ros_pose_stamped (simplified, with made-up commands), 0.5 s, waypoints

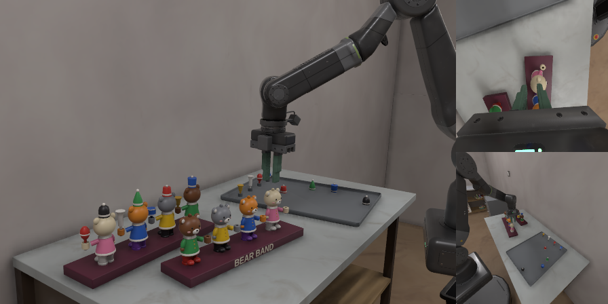R 561 126 161, 0 0 -100, -94 33 0, 20. Base. Camera 254 1192 458, 37 -91 -21, -93 -38 2
pose: {position: {x: 0.5612, y: 0.1263, z: 0.1610}, orientation: {x: -0.579, y: 0.815, z: -0.002, w: 0.000}}
gripper: {position: 0.0199}
base: {forward: 0.0000, left: 0.0000, turn_left: 0.000}

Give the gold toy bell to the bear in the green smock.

pose: {position: {x: 0.6766, y: -0.0373, z: 0.1156}, orientation: {x: -0.765, y: 0.644, z: 0.002, w: 0.000}}
gripper: {position: 0.0329}
base: {forward: -0.0001, left: -0.0001, turn_left: 0.000}
